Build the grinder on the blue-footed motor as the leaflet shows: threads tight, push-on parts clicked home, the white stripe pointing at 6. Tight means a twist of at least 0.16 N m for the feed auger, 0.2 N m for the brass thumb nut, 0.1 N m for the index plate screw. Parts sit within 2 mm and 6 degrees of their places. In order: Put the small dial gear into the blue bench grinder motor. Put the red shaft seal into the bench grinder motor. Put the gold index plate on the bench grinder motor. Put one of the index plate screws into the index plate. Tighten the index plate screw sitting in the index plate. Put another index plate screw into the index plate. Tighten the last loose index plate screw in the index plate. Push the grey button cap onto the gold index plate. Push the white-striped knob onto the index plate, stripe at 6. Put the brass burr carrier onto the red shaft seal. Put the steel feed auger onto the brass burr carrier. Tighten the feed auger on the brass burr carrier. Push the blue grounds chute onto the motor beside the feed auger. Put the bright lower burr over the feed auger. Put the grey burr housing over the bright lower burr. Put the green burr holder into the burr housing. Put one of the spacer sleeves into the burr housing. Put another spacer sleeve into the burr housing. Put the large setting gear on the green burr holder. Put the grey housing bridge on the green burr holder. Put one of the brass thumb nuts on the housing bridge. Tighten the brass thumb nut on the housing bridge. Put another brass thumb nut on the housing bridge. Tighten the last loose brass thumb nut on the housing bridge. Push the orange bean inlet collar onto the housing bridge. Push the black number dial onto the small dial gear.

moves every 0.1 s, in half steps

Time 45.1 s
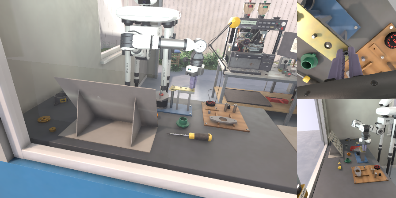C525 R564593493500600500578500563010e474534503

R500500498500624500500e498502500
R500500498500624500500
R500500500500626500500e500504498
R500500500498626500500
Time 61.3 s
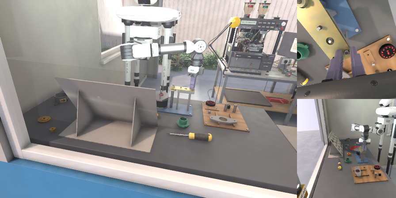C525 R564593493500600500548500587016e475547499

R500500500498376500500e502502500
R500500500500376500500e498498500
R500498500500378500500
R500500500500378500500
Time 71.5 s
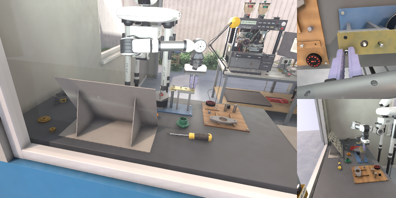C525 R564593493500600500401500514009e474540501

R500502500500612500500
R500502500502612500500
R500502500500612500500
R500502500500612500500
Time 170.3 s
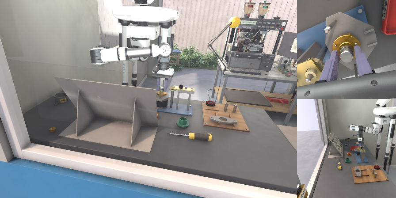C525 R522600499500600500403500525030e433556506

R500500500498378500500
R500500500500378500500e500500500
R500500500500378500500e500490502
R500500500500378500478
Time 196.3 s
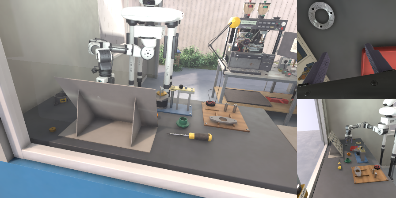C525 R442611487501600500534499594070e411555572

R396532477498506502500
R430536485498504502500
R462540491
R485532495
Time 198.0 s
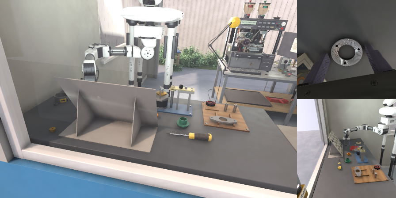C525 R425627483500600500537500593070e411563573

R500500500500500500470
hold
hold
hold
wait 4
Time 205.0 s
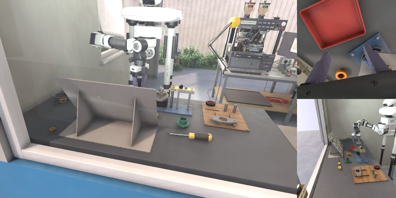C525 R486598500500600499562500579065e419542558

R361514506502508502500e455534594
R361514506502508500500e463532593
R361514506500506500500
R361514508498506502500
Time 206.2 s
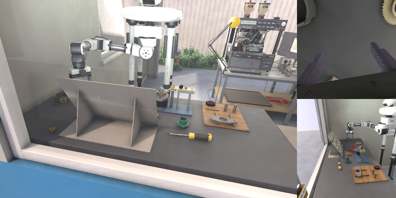C525 R401606505501600501572499570090e408554595

R363514506498506502500
R371512506498506502500
R383514506500506502500
R413516502
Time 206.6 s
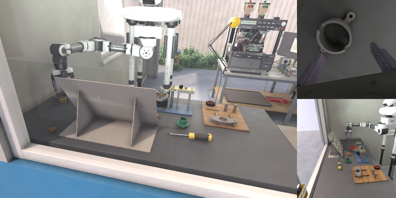C525 R378609506501600500574499567090e408555591

R445520500
R475516497498502502500
R491512498
hold
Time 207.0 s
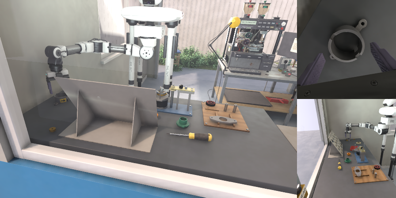C525 R371612506500600500575500566090e408557589

R500504500500500500500
hold
hold
R502516500
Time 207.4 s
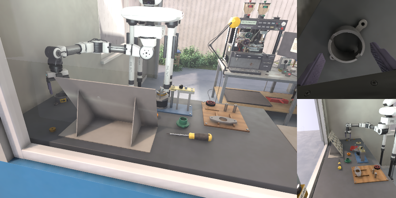C525 R371613506500600500575500566090e408557589

R500532500
R500540500
R498536500
R500526500
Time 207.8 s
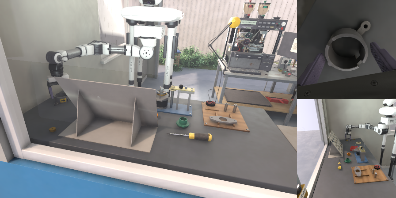C525 R371620507500600500575500566090e408561589

R500516500
R500506500
hold
R500500500500500500470
hold
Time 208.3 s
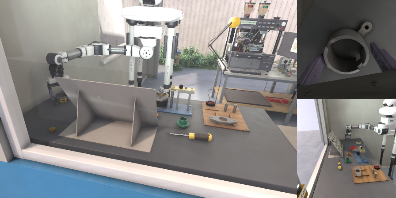C525 R371621507500600500575500566090e408562589

hold
hold
hold
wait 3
R502478500500498500500
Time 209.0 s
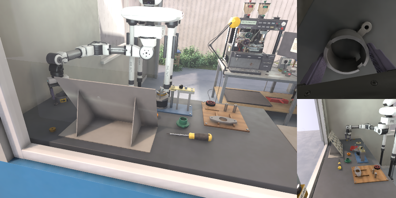C525 R371621507500600500575500566077e408562589

R510456500500494500500
R535440500500480500500e501478514
R563442498500462500500
R597452494500442500500
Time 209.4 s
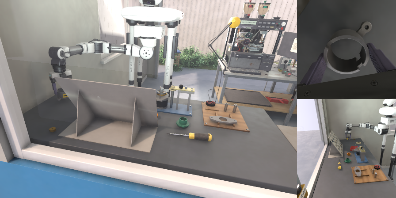C525 R377612506500600500566500576077e408558592

R623462493500428500500
R637466492502420500500
R639466492502418498500
R639468492500416498500
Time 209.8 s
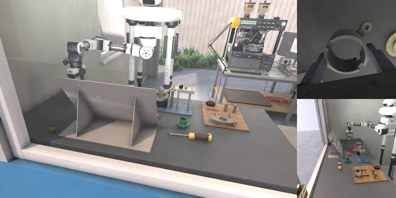C525 R400605505499600500525500597077e408554595

R639470494500416498500
R639468494500416500500
R641466492502418500500
R641466492502418498500
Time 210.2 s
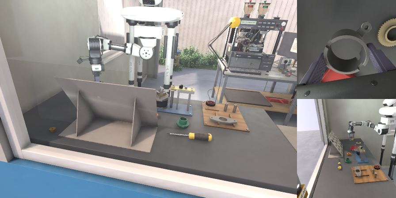C525 R432598504499600500460500592077e409551591

R641468492502416498500
R641468492500416498500
R641468492500416500500e520462425
R639468492500418500500e527456419
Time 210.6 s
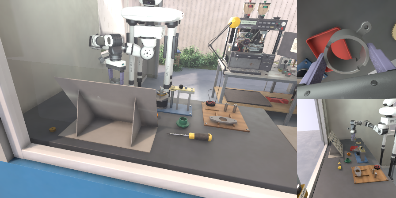C525 R460592502499600500416500554077e411547577

R641466492500418498500e533468408
R641468492500418498500
R639468494500418500500
R639468494500418500500
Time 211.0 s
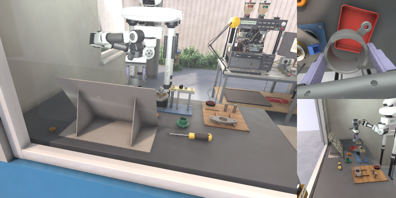C525 R488585501499600500400499499077e419542557

R639468494502418498500
R629470494500424498500
R617474494500432500500
R587486496500448500500
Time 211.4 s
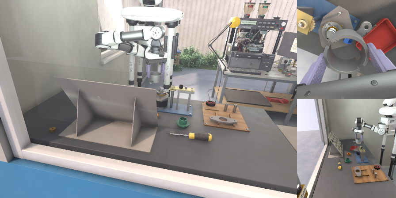C525 R514579500500600500415500447077e434540536

R558498497500466500500
R526508497500484498500
R510510500500494498500
hold
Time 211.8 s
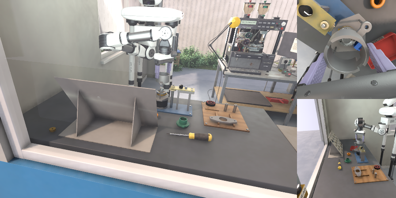C525 R522580499500600500425500434077e439541530

hold
hold
R500502498
R500506498
R500508498
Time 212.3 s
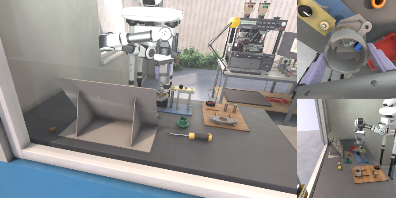C525 R522581499500600500425500434077e439541530

R500510500
R500510500
R500510500
R500510500
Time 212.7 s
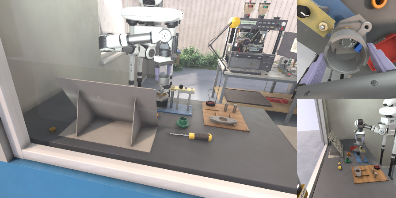C525 R522583499500600500425500434077e439542530

R500510500
R500506500
hold
hold
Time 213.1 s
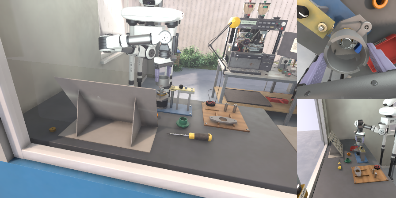C525 R522585499500600500425500434077e439543530

R500518500
R500540500
R500556500e496520499
R500558500
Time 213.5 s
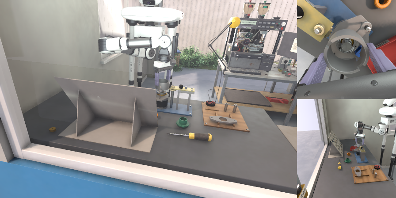C525 R522590499500600500425500434077e438546530

R500554500
R500546500
R500532500
R500518500
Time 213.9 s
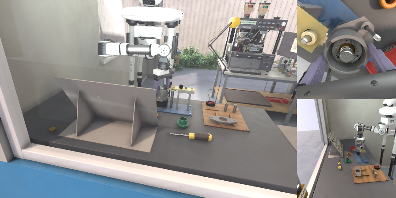C525 R522601499500600500425500434077e437550530

R500506500
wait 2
R500502500500500500510
R500500500500500500507
hold
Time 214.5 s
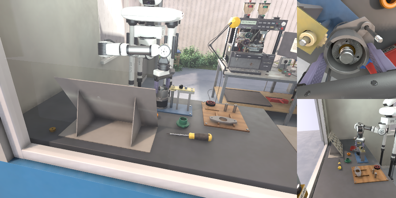C525 R522602499500600500425500434077e437550530

hold
hold
hold
hold
hold
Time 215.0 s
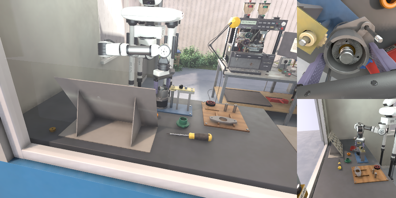C525 R522602499500600500425500434084e437550530

R500478500
R502452498500502500500
R506424491500514500500
R512412479500532500500
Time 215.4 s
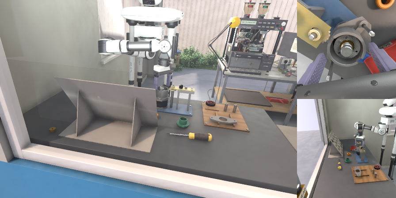C525 R523593498500600500422500437084e438546530

R519424462500556500500
R527446448500574500500
R531474439500588500500
R535490436500594500468
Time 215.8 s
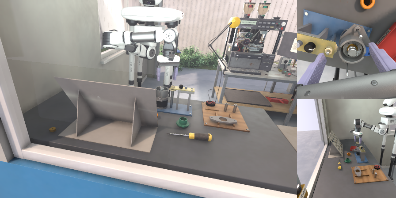C525 R528581489500600500402500481084e446536526

R534504434500596500500
R536510434500596500500
R534516434500596500500
R534518434498596500500
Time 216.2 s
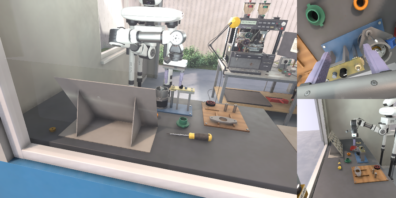C525 R535583475500600501412499547057e458532521

R534520434498596500500e553516468
R536526434498596500500e553524468
R536542434498596498500
R534554434498594500500
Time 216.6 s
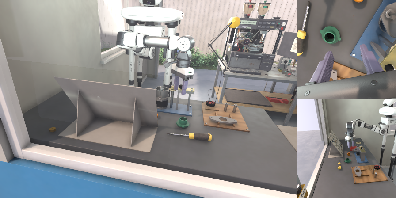C525 R541587463500600501453499588052e469535514

R532578441500588500500
R527598448500576500500
R518598466498550500500
R509582482498526500500
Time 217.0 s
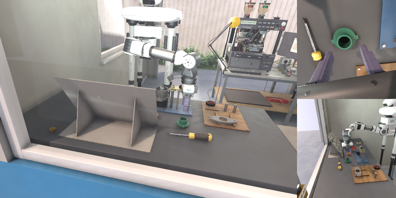C525 R548605451500600501512499599052e479543509

R503554493498510498500
R500532498
R500516500
hold
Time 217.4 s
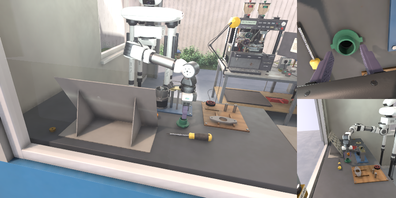C525 R548613451500600500517500599052e478546508

hold
hold
R500514500500496500500
R500530500500494500500
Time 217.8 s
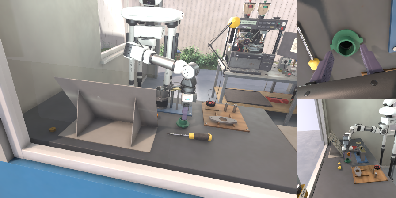C525 R548615451500600500515500599052e478547508

R500540500
R500536500
R500526500
R500514500
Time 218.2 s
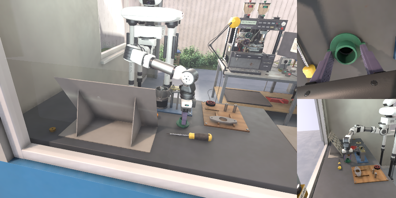C525 R548621451500600500514500599052e479551508

hold
hold
R500500500500500500470
hold
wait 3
